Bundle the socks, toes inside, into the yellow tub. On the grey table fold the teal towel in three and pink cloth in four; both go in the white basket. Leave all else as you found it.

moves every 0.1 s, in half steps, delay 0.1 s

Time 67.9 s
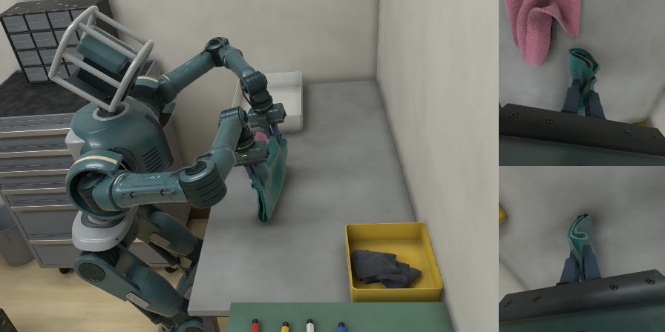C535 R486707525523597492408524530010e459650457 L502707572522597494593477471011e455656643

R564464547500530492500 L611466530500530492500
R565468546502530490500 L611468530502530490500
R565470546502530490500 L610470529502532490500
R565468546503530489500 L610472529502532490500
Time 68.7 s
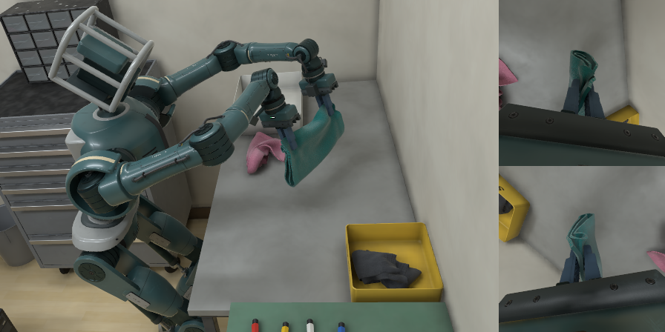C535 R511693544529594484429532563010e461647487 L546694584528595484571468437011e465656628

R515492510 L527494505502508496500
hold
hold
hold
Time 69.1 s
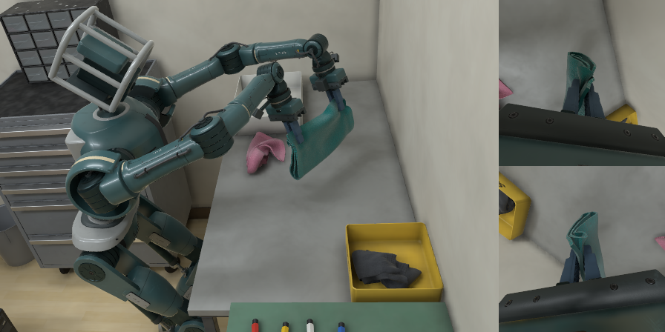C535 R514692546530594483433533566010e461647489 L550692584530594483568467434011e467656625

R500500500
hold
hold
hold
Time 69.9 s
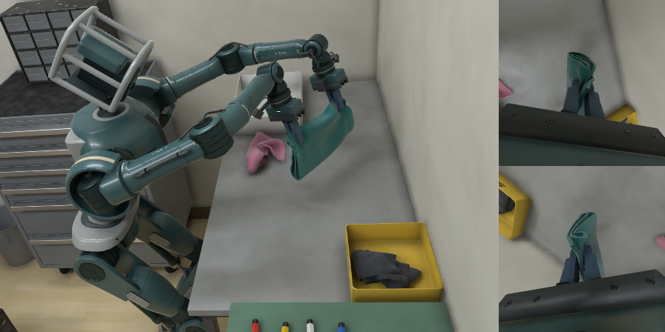C535 R514692546530594483433533566010e461647489 L550693584530594484567467434011e467656625

B501501503
B502503511
B504505524
R500500503499502499500 B505508537
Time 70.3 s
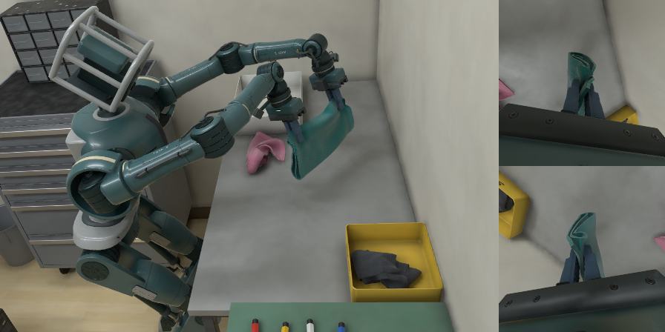C535 R514692549530594484431533565010e463647493 L550692588530594485569467435011e465656628

B507511549
B509513559
R500498500 B510515567
B510516573
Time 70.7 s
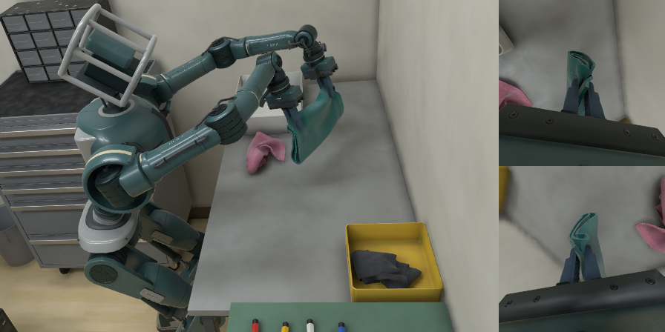C535 R515692574533594488423534555010e473647512 L544692618532594489577467445011e453656646

B511517578
B511518580
B511518580
L500500500499498501500 B511517576
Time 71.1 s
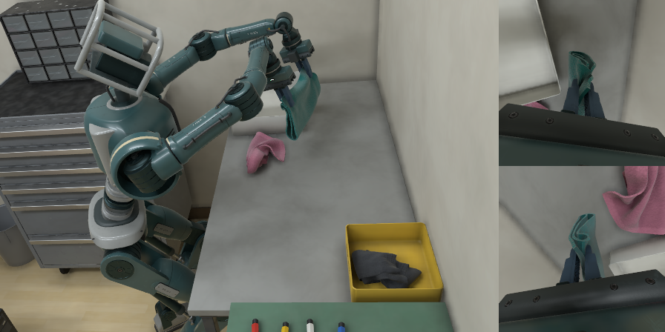C535 R508692610535594495413534536010e482647542 L527693660534594497587467464011e431656667

B510516571
L501498499500498500500 B509515565
B508513557
B507510546
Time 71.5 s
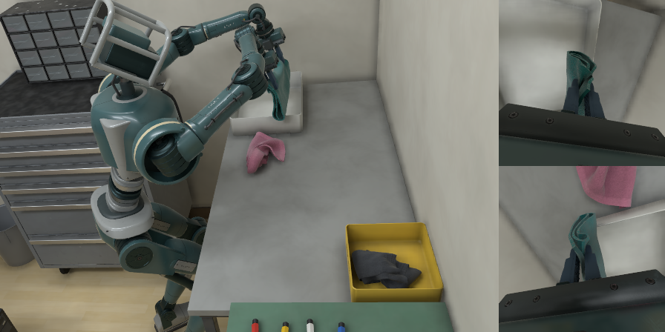C535 R495692641535594503408534518010e483647567 L504692694534594503593467483011e410656681

B505507535
B503504522
B502502509
hold
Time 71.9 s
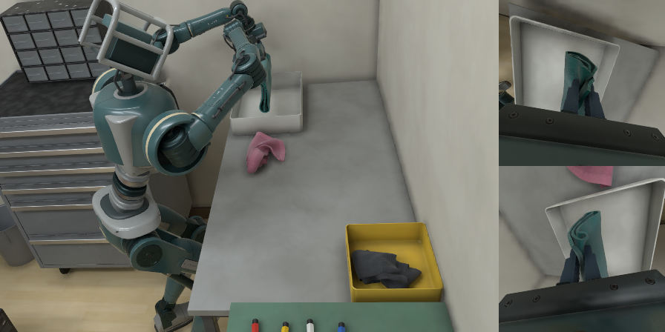C535 R488692654535594506407534509010e483647577 L491692707534594506594467492011e401656684

hold
hold
L499500501
R500500500499498501500
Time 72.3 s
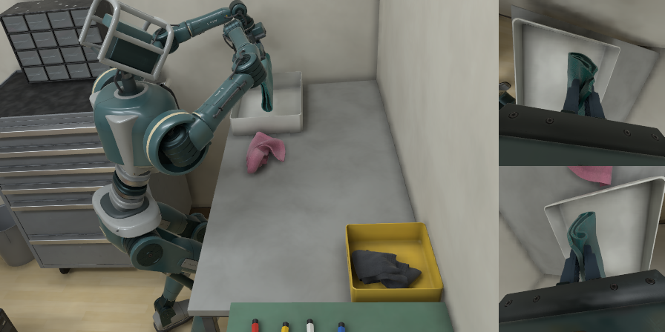C535 R488692654535594506406534509010e483647577 L492692707533594506594467491011e401656684

hold
R500500500500498500500
hold
hold
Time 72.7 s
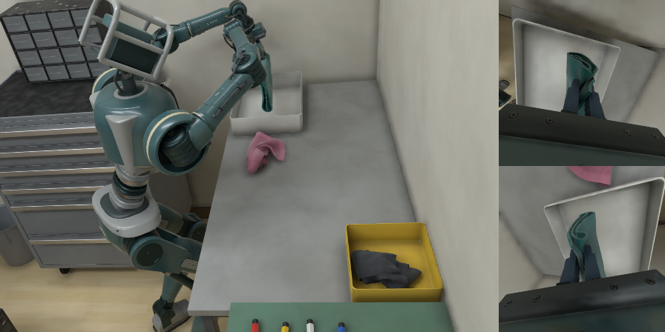C535 R488692654534594506406534509010e483647577 L492692707534594506594467491011e401656684

R500500500
hold
hold
hold
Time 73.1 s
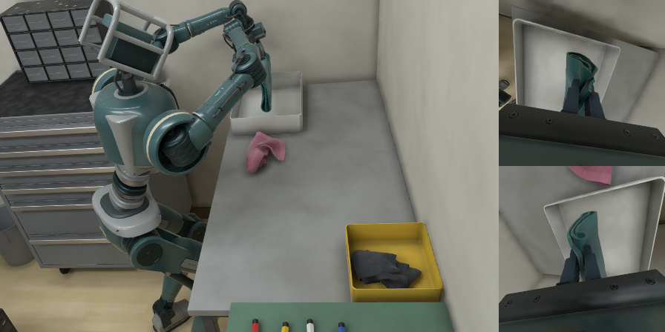C535 R488692654534594506406534509010e483647577 L492692707534594506594467491011e401656684

hold
hold
hold
hold
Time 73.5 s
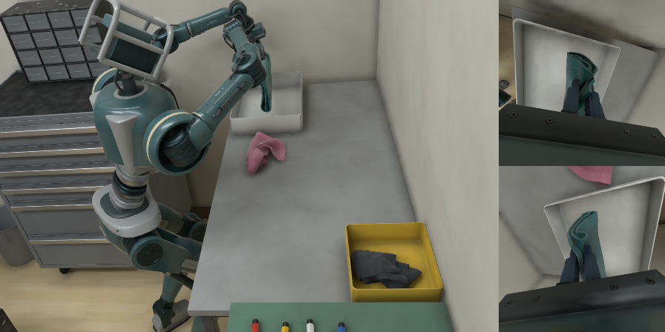C535 R488692654534594506406534509010e483647577 L492692707534594506594467491011e401656684

hold
hold
hold
hold
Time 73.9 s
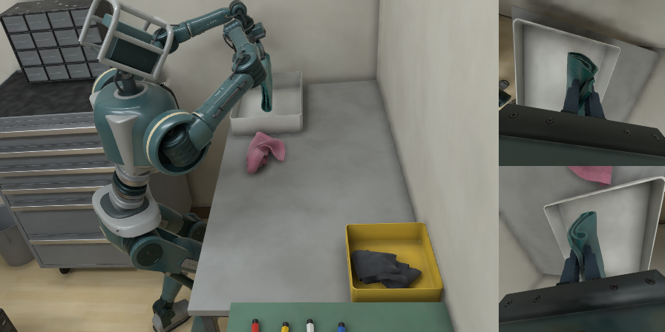C535 R488692654534594506406534509010e483647577 L492692707534594506594467491011e401656684

R501502499 L503502500
R511512497 L513512499
R526526498 L526526498500500497500
R541542497500500497500 L540542498
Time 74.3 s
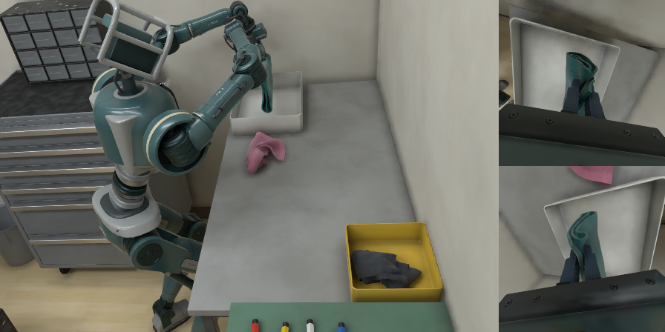C535 R490695654534594506406534509010e484648576 L494695707534594506594467491011e404657684

R551552496 L552550497502498496500
R553558494500498497500 L557558496502498496500
R555562495500498497500 L557560496
R545564496 L547562497500500497500
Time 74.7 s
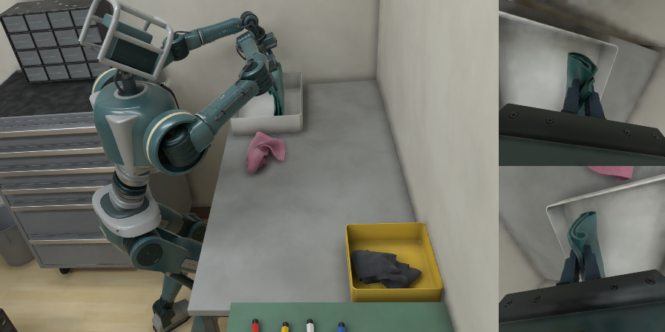C535 R501706653536593507407536509010e488654574 L505706706536593507593465491011e414663677

R530566497 L531564498
R492558500500498506500 L494558503501498504500
R459550503501498513500 L459550506501498513500
R439548505502498520500 L438546507502498520500
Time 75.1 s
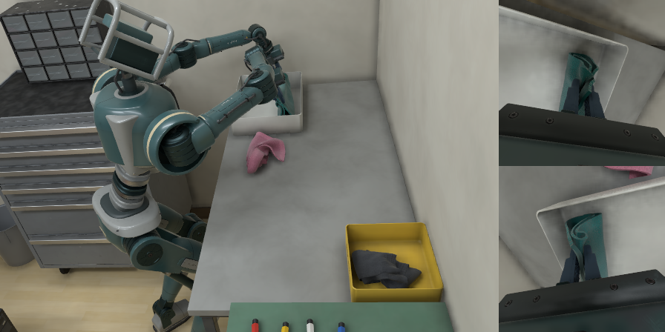C535 R501719653533594507406532509010e490661574 L506718706533594507594468491011e416669676

R433552505502498526500 L433550505502498526500
R438552504503498530500 L439554502501498530500
R443550504503498530500 L445552503501498530500
R456544503502498526500 L455542504502498526500
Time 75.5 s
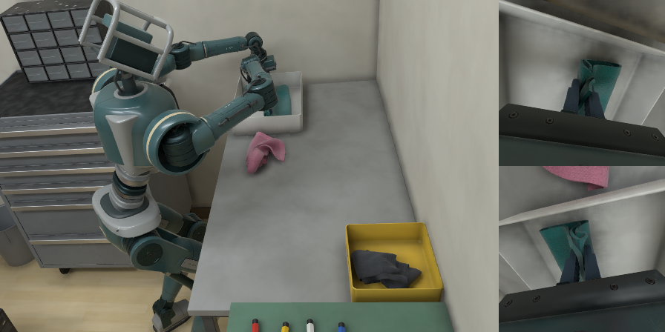C535 R488729654514599509401513508010e491668574 L493729707515599508599486492010e413671679

R467532503501500518500 L467530503502500520500
R482516501500500511500 L482518501
R494506500
hold
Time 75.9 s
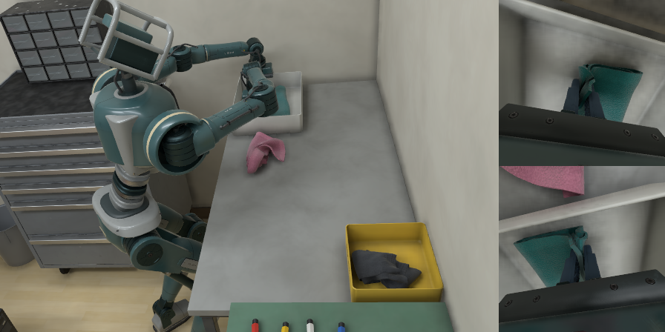C535 R484734654506599509400505508010e491672575 L488734707506599509600494492010e413673679

hold
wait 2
L501500499500500503500
hold
hold
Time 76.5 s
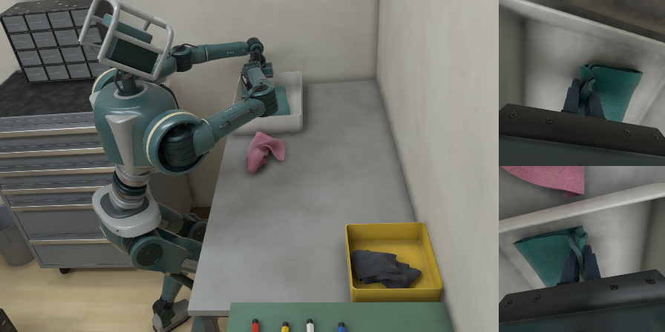C535 R484734654506599509400505508010e491672575 L489734707506599509600495492010e414673678

hold
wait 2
R500500500501502501531 L500500500500500500530
R500498500 L500498500
R500496500500500500500 L499496499
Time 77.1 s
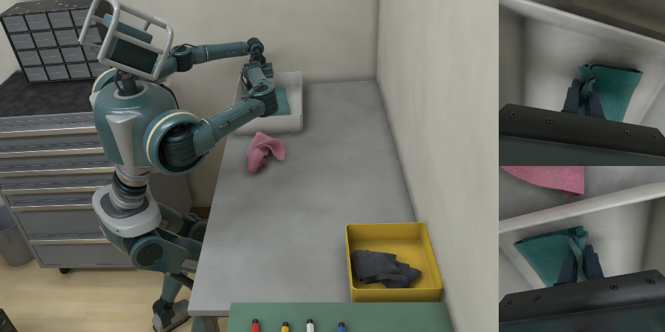C535 R484733654506599510400505509024e491672574 L489734707506599509600495492022e414673679

R497494500 L499494499
R493482501 L493482501
R489464503 L489464503
R489436503 L489436500
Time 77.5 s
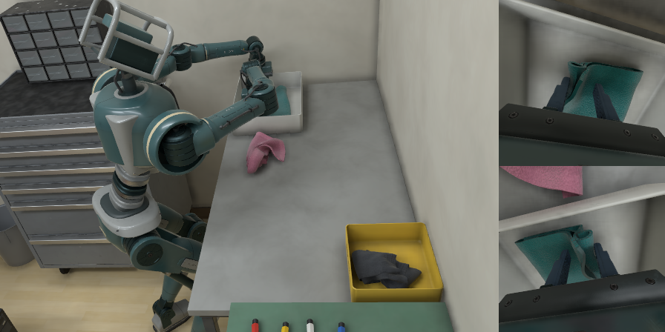C535 R483730655506599510400505508041e491670575 L487730707506599509600495492040e412671680

R490416498 L492416500
R493412487499496501500 L491408508500490497500
R495420474497490503500 L485410517499478496500
R495444463496484504500 L477424522497464491500
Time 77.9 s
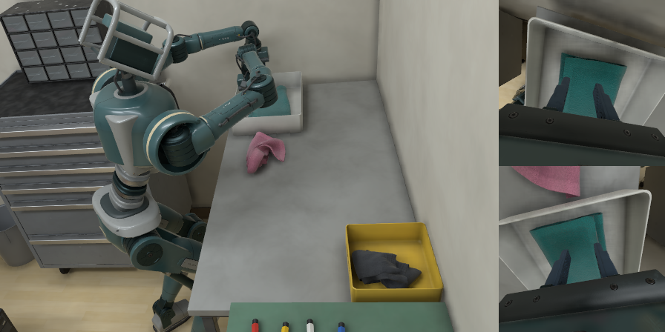C535 R481713652505600509400504505041e491661573 L485712709507599510600493499040e409662681

R497466462496482504500 L467438517495456489500
R496480484494482503500 L454450489495458489500
R493484510494482503500 L443456460496462490500
R483494516494480505500 L435472451495456489500
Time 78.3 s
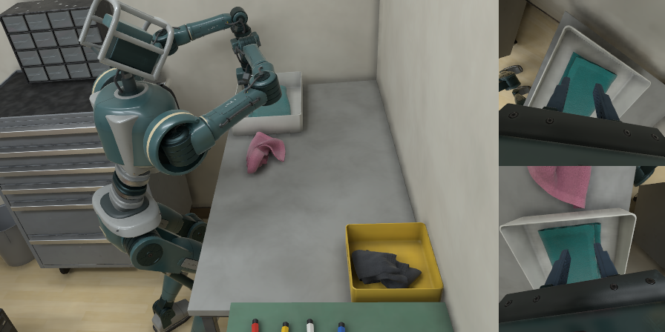C535 R480707648502600506400502491041e492658571 L476700707512599510595486529040e395657687

R476502506494478505500 L433488458493446487500e409492528
R472508502493474507500 L433498464489440486500e409498523
R470506501494474505500 L434502466489440486500e415504517
R472506499496476507500 L439502470488446487500e423508512
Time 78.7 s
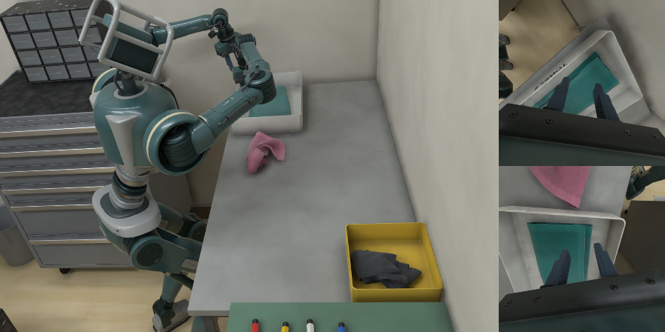C535 R475708649497600501403497474041e489659575 L462699699519598510573479565040e376657692

R476506498497480506500 L450500473489454488500
R483506500497484506500 L462500481492464491500
R487502501497488503500 L474500487495474494500
R494502500 L485500492496486498500
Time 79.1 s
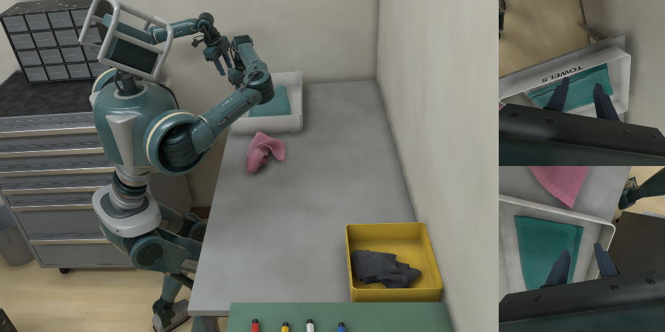C535 R471709649493600498408493462041e488661576 L453699695523597510552479583040e365658693

hold
hold
hold
B500500499
B500499492
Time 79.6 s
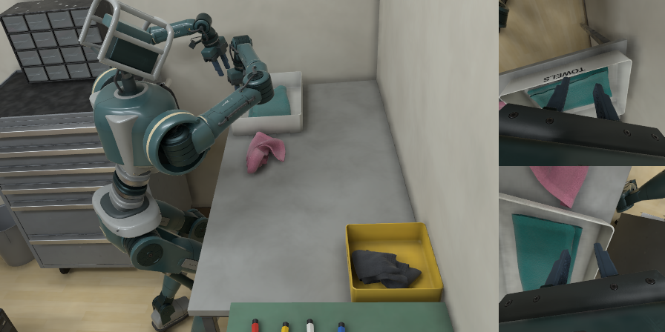C535 R470709649494600498408493462041e488661576 L452699694523597510550480584040e365658693

B499498478
B498496462
L501500499 B496495448
B496494437
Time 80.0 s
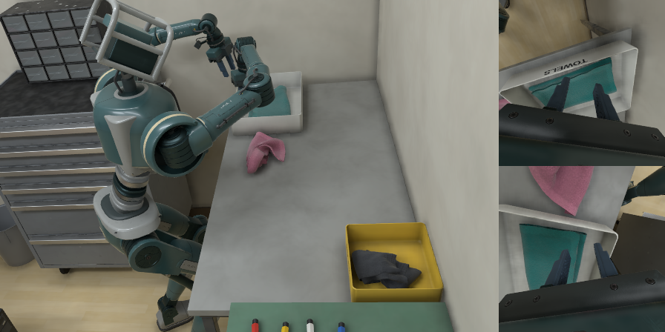C535 R477709641493600498405493469041e489661565 L462699688523597508556480580040e378658694

B496494430
B496493426
B495493426
B495493430
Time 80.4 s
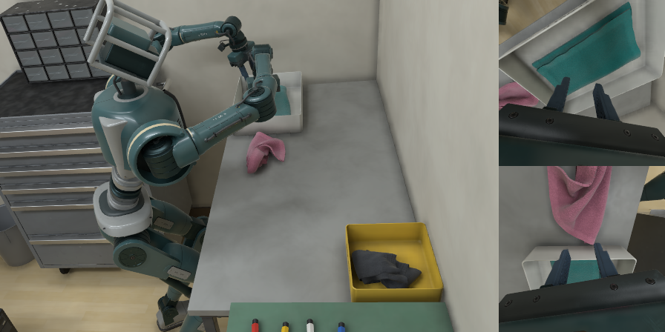C535 R491709619493600500401493489041e487661541 L486699667524597503572480567040e406658690

B496494438
R499500501 B497496450
B498497464
B499498479
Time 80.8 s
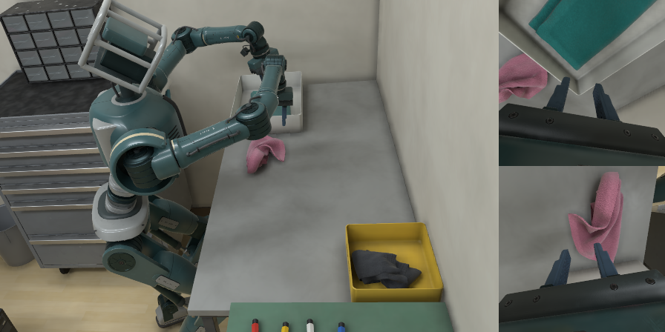C535 R499709598493600501400493506041e483661523 L502699646524597499582480554040e425658683

hold
hold
hold
hold
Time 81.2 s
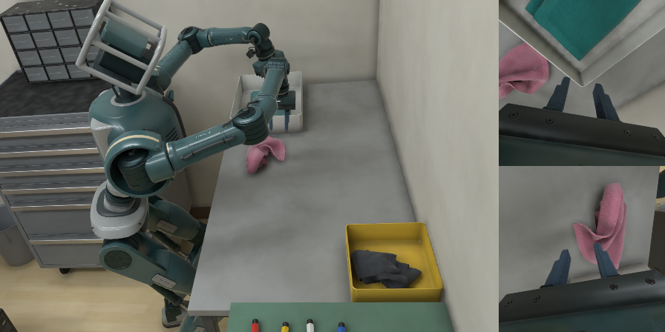C535 R500709595493600501401493508041e482661522 L504699644524597498583480552040e426658683

hold
R499520501500502500500
R500542503500504500500
R498570504500508500500
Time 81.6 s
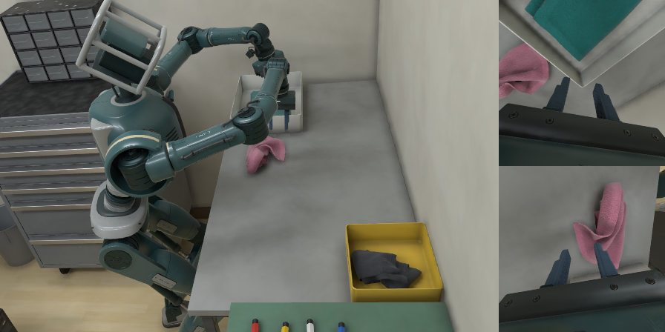C535 R499711595493600501401493509041e483663522 L504699644525597498583480552040e426658683

R498586504500510500500
R497594503
R499590501500502500500
R499572501
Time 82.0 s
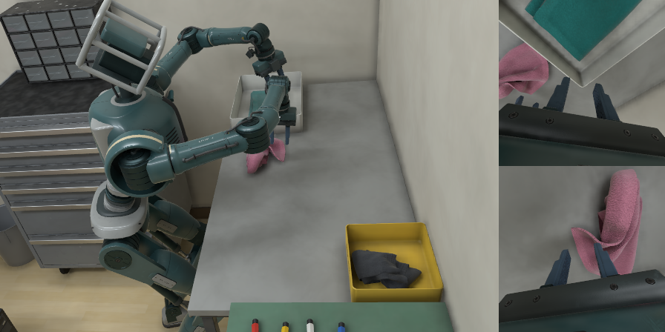C535 R499729596493600501401493514041e483672523 L504699644525597498583480552040e426658683

R500550500
R500532500
R500522500
R500510500
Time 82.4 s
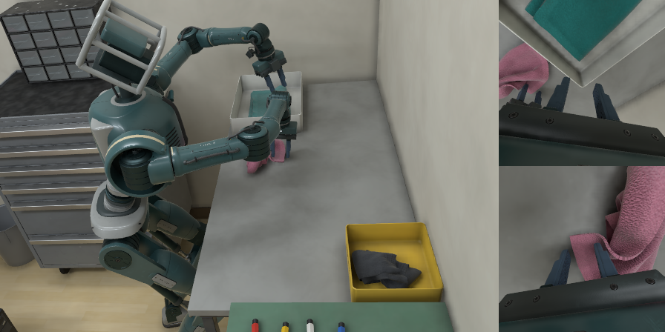C535 R499739596493600501401493514041e483676523 L504699644525597498583480552040e426658683

R500504500
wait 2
R500504500500500500460
R497504500
R496506501
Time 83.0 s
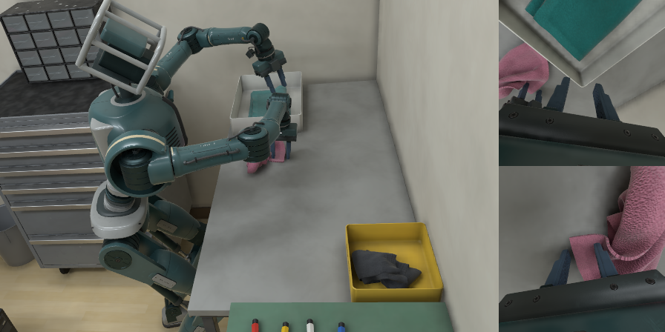C535 R499739596493600501401493514034e483676523 L504699643525597498583480552040e426658683

R497506500
hold
R499508499
R497508500
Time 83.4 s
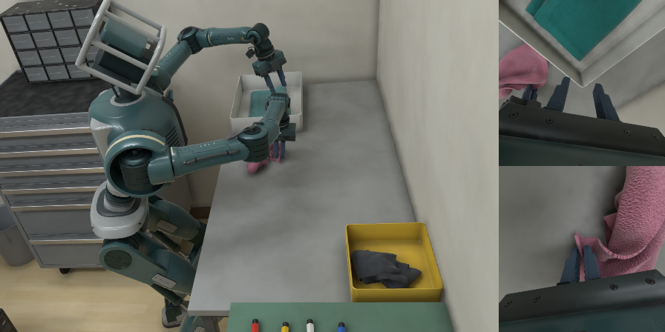C535 R498739596493600502401493514004e483676523 L504699643525597498583480552040e426658683

R497508500
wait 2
R497508500499500501500
R502502493500498500500 L500502497500500500494
R511488479500490497500 L497506489500500503500
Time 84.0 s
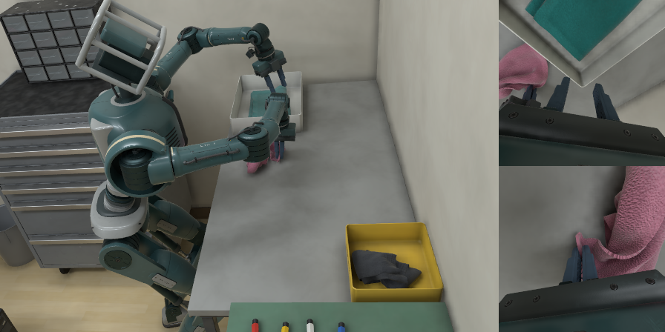C535 R498739596493600501401493514004e483676523 L504699643525597498583480552040e426658683

R525474463500482494500 L497512473500500506500
R535460450500474492500 L491518456500500508500
R541460442502470490500 L488524437498498513500
R544468439500468489500 L484528419498498518500
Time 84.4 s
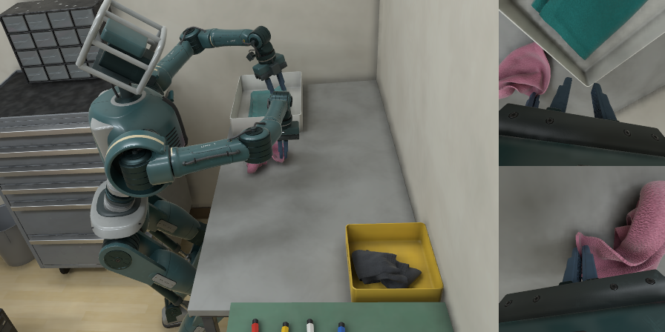C535 R504733588498600501400498500004e485672513 L503702637520598498584484552034e431658680

R546480438500468489500 L483532406498498521500
R543484438497468489500 L482534402498500521500
R543484438497470489500 L482534402498498521500e559496449
R544484439497468489500 L483534403498498521500
